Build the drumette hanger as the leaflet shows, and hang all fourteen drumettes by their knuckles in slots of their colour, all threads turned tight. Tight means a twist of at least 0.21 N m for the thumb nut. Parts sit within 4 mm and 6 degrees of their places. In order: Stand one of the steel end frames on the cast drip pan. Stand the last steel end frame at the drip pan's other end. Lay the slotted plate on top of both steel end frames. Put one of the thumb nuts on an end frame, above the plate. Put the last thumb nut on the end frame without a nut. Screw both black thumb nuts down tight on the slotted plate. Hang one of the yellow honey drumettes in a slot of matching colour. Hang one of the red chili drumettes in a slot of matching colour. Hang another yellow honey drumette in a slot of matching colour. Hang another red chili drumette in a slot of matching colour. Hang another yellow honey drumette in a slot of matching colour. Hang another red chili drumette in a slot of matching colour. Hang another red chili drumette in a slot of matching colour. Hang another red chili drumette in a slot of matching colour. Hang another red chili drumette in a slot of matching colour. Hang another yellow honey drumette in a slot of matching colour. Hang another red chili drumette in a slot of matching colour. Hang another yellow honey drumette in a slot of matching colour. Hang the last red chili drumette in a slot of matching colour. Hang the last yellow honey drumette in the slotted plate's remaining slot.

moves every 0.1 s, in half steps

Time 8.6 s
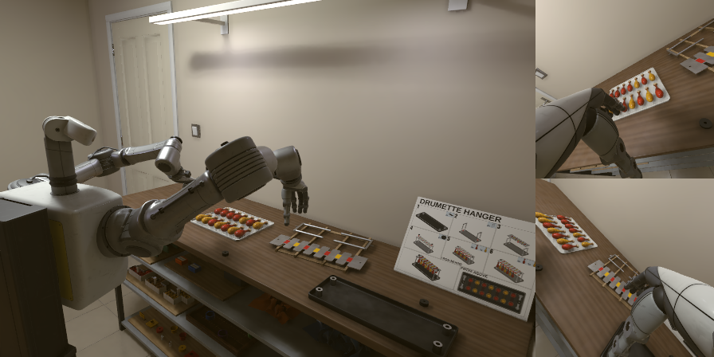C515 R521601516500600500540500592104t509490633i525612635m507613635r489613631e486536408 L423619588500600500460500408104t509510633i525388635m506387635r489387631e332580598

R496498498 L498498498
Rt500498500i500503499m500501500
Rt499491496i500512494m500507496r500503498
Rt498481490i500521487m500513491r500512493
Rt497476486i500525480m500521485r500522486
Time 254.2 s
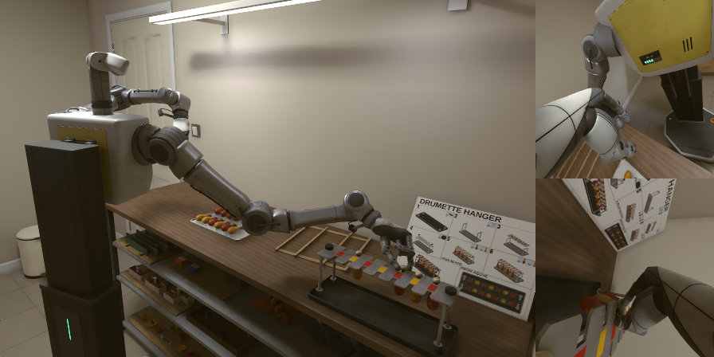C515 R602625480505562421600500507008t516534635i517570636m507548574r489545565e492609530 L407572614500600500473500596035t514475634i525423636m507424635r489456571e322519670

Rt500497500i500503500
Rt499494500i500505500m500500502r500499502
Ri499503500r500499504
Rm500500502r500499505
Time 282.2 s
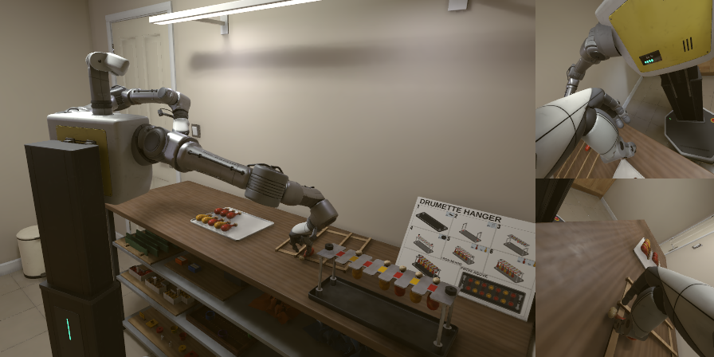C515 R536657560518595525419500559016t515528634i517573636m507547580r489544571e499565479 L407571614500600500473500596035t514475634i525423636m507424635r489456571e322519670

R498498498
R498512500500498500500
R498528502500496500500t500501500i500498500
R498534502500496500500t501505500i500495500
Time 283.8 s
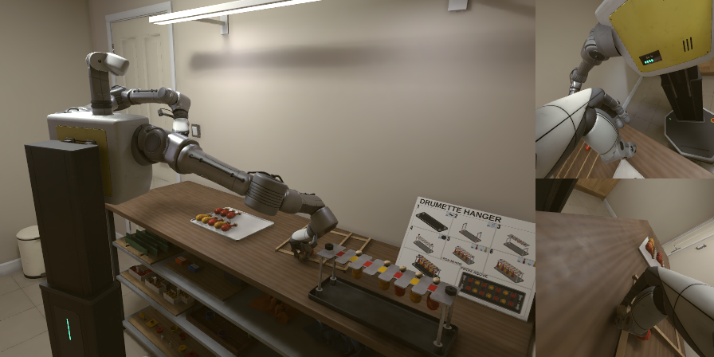C515 R536664561517595526418500557005t516534634i517564636m507547575r489544566e498572481 L407571614500600500473500596035t514475634i525423636m507424635r489456571e322519670

R500490502489500507500
R502480504479500514500t500508498m500500497r500501497
R505468510466500523500
R507460513455500530500m500500497r500501497
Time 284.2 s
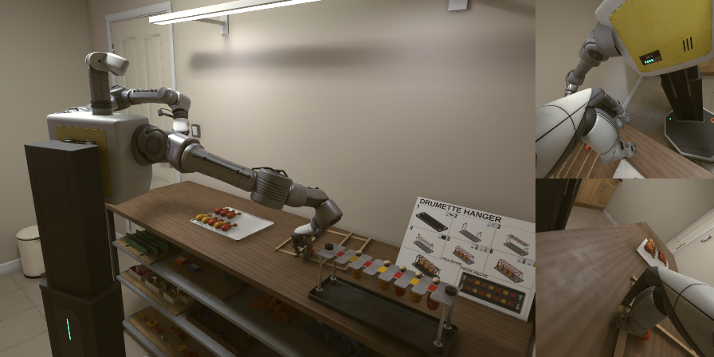C515 R537660561505600508418499557005t516534634i517564636m507548572r489545563e502570488 L407571614500600500473500596035t514475634i525423636m507424635r489456571e322519670

R510458517447500533500
R512458519445500535500m500500497r500501498
R510458519449500533500
R508458517455500530500
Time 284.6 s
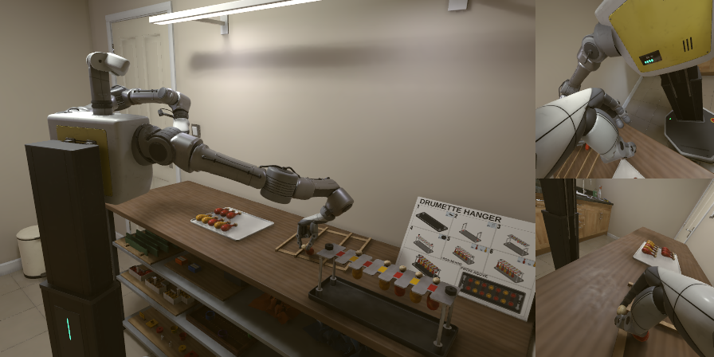C515 R539652563481594473418500557005t516534634i517564636m507548569r489546561e509574511 L407572614500600500474500596035t514475634i525423636m507424635r489456571e322519670

R505450514456498528500m500501498r500501499
R503442512460498524500e509498624
R504440504469490515500e507478596
R508446495480478504500e510464567
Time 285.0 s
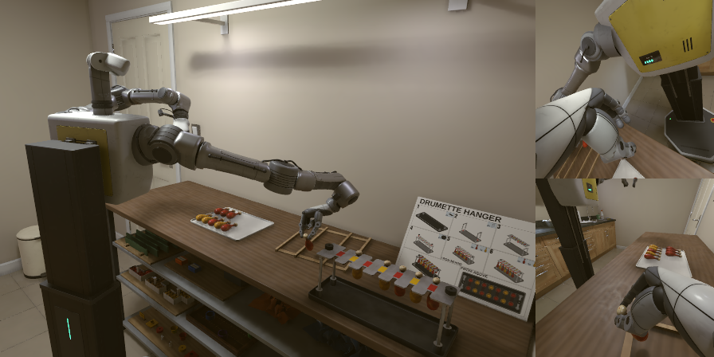C515 R540640564470582451415501553006t516534634i517564636m507549568r489547560e511573532 L407572614500600500473500596035t514475634i525423636m507424635r489456571e322519670

R514454483486462497500e509452555
R522460474487450493500e508448547
R527466471487442489500e505456532
R527472471489438489500e506462518
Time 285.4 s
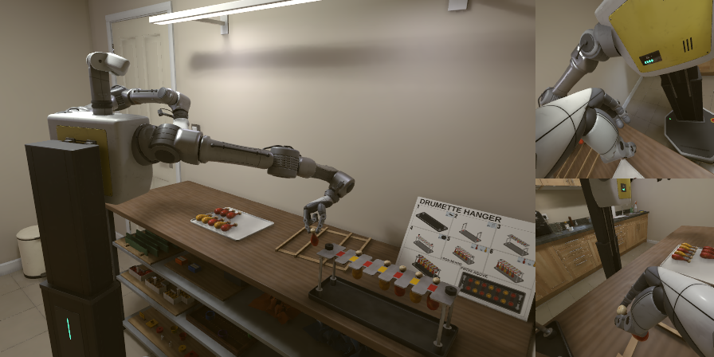C515 R547633559495577437402509520006t516534634i517564636m507549567r489547560e513562538 L407572614500600500473500596035t514475634i525423636m507424635r489456571e322519670

R527474469489438489500e505454506
R527476465489438487500e505452491
R527480463491438487500e506462481
R529482463493438487500
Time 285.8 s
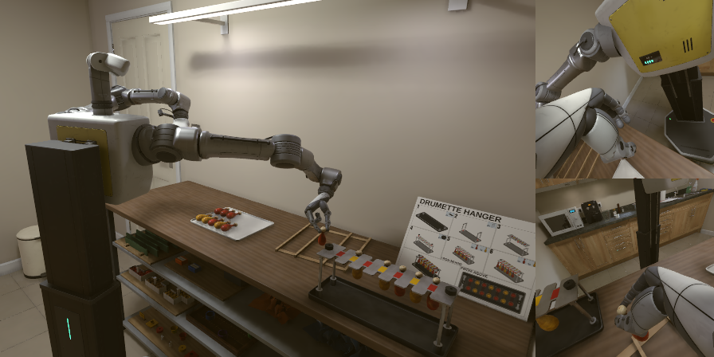C515 R554629553525572436403516480006t516534634i517564636m507549567r489547560e514552535 L407572614500600500473500596035t514475634i525423636m507424635r489456571e322519670

R529480463493440487500
R529482461493440485500
R529482461495438484500
R530482459495438486500
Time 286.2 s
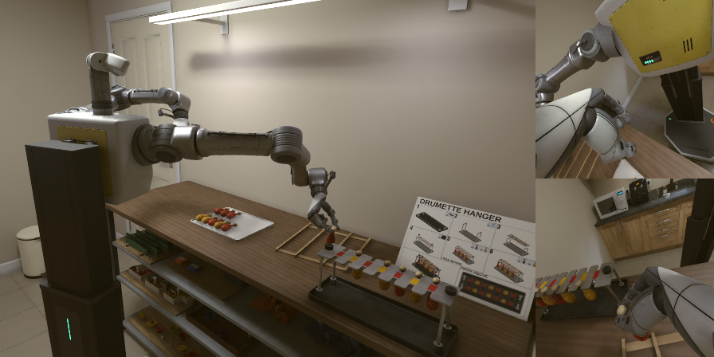C515 R563625545561564454427524436006t516534634i517564636m507549567r489547560e514545524 L407572614500600500473500596035t514475634i525423636m507424635r489456571e322519670

R532482457497440486500
R534484455499440484500
R536484455499438484500
R538482452499438486500
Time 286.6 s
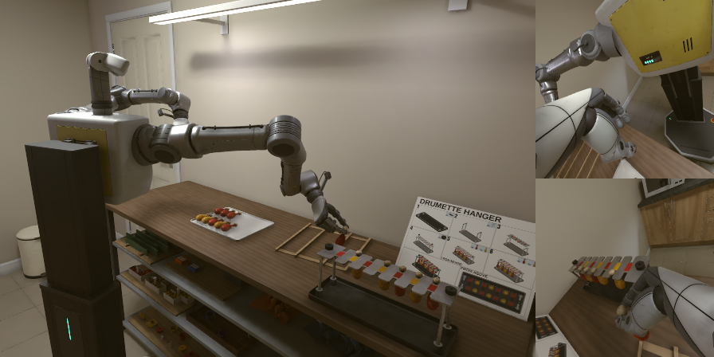C515 R570623538580557480459528413006t516534634i517564636m507549567r489547560e512536510 L407571614500600500473500596035t514475634i525423636m507424635r489456571e322519670

R540480452501438488500
R542480450503438488500t500509497
R545480448501438488500
R549480443501436492500
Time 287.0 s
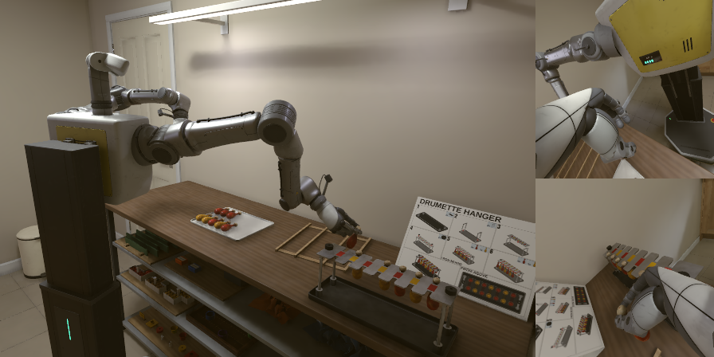C515 R580619530585550517502530404006t516534634i517564636m507549567r489547560e506524498 L407571614500600500473500596035t514475634i525423636m507424635r489456571e322519670

R551482441498436496500
R551486439492436501500
R547494439482440506500
R541500442475444508500
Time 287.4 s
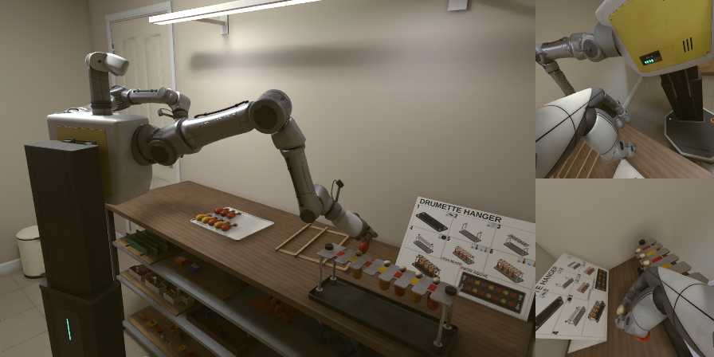C515 R590618519566555551547522415006t516535634i517564636m507549567r489547560e501516492 L407571614500600500473500596035t514475634i525423636m507424635r489456571e322519670

R531508443467448507500
R521514444462452503500
R507516445466460501500
R495514448474470498500
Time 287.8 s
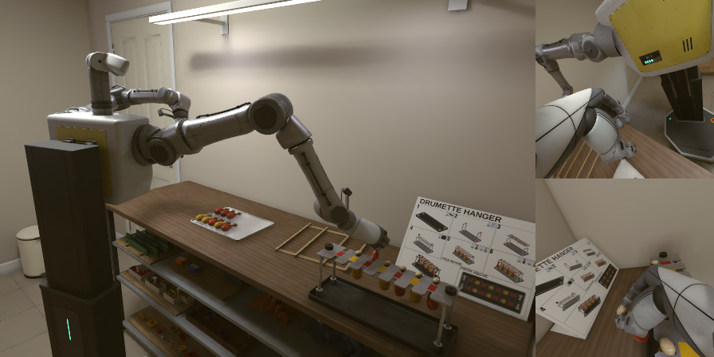C515 R593622508548569554572505430006t516535634i517564636m507549567r489547560e501517492 L407572614500600500473500596035t514475634i525423636m507424635r489456571e322519670

R484510455482480498500t500508498
R479506468
R484500481496496498500
hold
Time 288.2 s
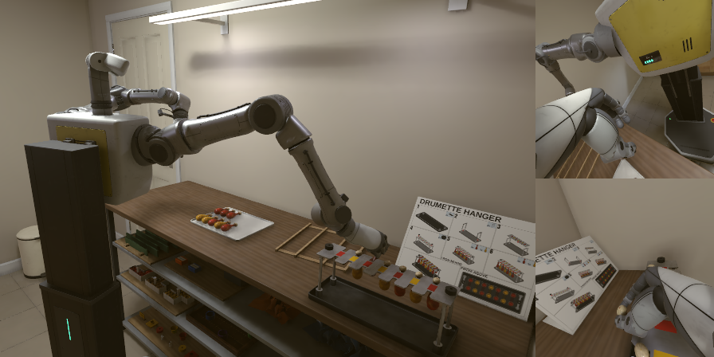C515 R590624502545572553577500436006t516534634i517564636m507549567r489547560e501517491 L407571614500600500473500596035t514475634i525423636m507424635r489456571e322519670

R498498500500500500500
R498498500
hold
hold
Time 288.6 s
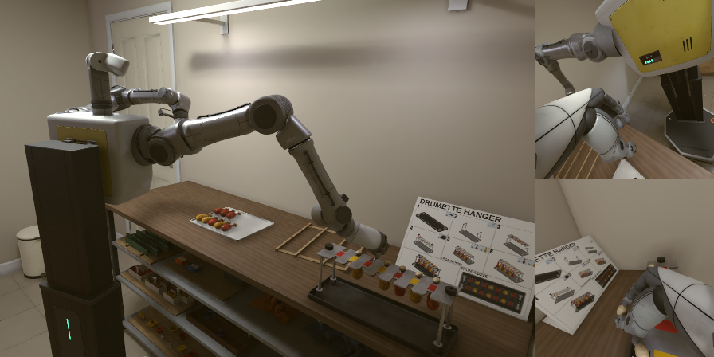C515 R590624502545572553576500435006t516534634i517564636m507549567r489547560e501517492 L407572614500600500473500596035t514475634i525423636m507424635r489456571e322519670

R489500491
R482502484
R478502478
R478500476
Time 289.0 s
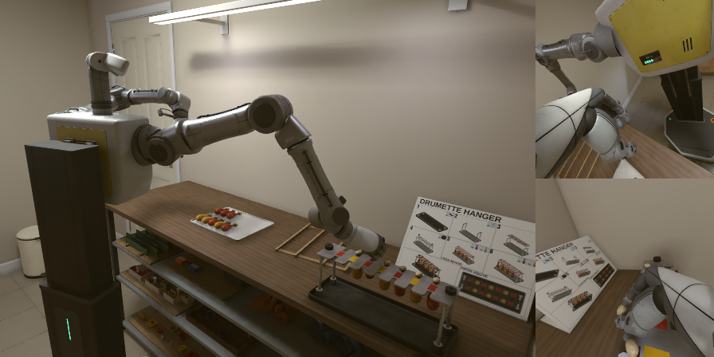C515 R587625499545572553576500435006t516534634i517564636m507549567r489547560e501517491 L407571614500600500473500596035t514475634i525423636m507424635r489456571e322519670

R476500476
R478500476
R480500480
R482502484t500506499i501493498
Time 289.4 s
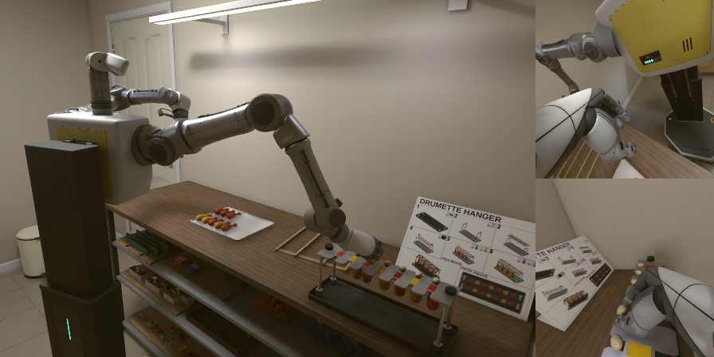C515 R583625494545572553576500435006t516535634i517564636m507549567r489547560e500516491 L407571614500600500473500596035t514475634i525423636m507424635r489456571e322519670

Rt500502500i500498500
R493500495t500499500i500501500
hold
Ri500500499
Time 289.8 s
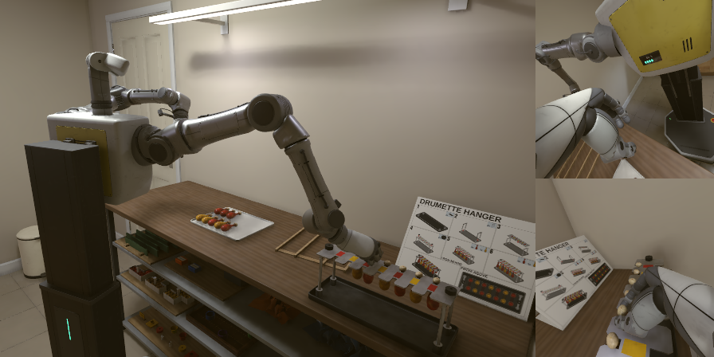C515 R583626493545572553576500435008t516533634i517566636m507549567r489547560e501516491 L407572614500600500473500596035t514475634i525423636m507424635r489456571e322519670

Rt500499500i500501500
Rt499497500i499503500
Rt499492500i499509500m500499503r500499503
Rt498491500m500499505r500497506
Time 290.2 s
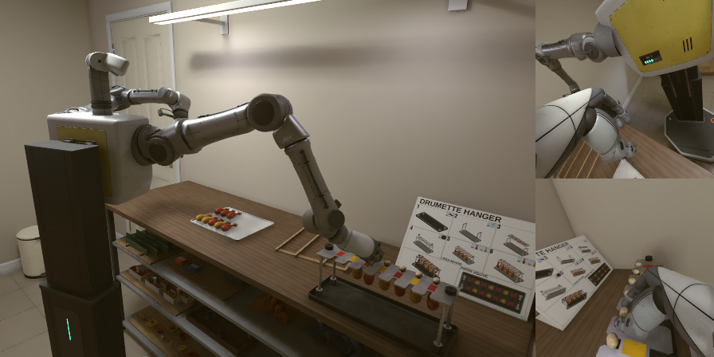C515 R583626493545572553576500435012t515531634i516569636m507548568r489546561e501516491 L407571614500600500473500596035t514475634i525423636m507424635r489456571e322519670

Rt499491500i500504499m500499509r500497507
Rt499493500m500500505r500498507
Ri500499500m500501504r500500505
Rm500500502
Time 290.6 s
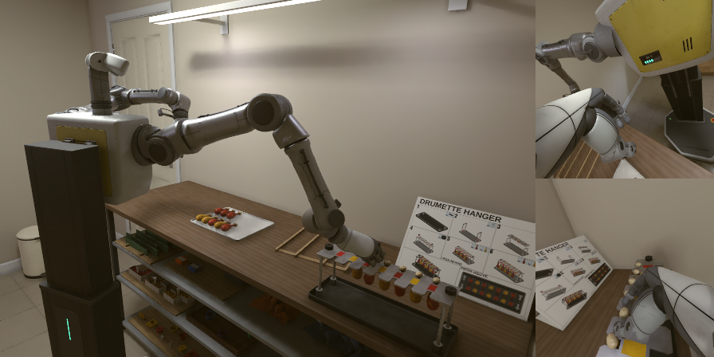C515 R583625493545572553576500435021t514523633i516574635m507548576r489544570e500516491 L407571614500600500473500596035t514475634i525423636m507424635r489456571e322519670

Rt500498501m500500502r500500502
Rm500500502
R496496500m500500503
R496482502t500503501
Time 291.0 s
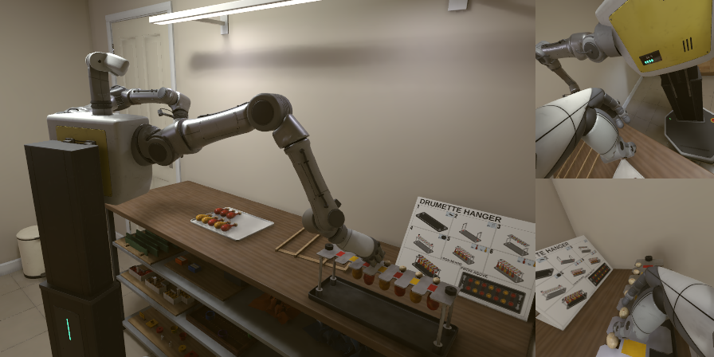C515 R582625493545572553576500435021t514523634i516574636m507547579r489543571e500516491 L407572614500600500473500596035t514475634i525423636m507424635r489456571e322519670

R493464509500502500500t500503499i500497499
R484460526502508504500t501508498i501493498m500500498r500500497
R472468547505516508500t501503500i500501500m499500501r500500501
R464478568509522509500r500500501
